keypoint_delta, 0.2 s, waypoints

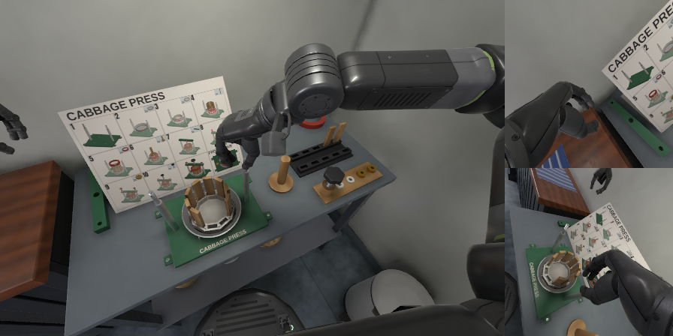R -27 335 283, -2 100 2, -93 -2 36, 18, tips 15 31 124, 24 63 125, 6 63 125, -10 40 66, -21 39 60. L -517 318 324, 0 100 0, 23 0 -97, 29, tips 15 -25 124, 23 -69 125, 6 -69 125, -10 -40 66, -21 -39 60. Base. Head -9 49. Camera 574, 1 78 62, 100 -1 0

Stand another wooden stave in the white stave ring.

R560487530503499493498499504t500500500i500500500r500500500l500500500 L502499500500500496498500505t500500500m500500500r500500500l500500500 B500500500
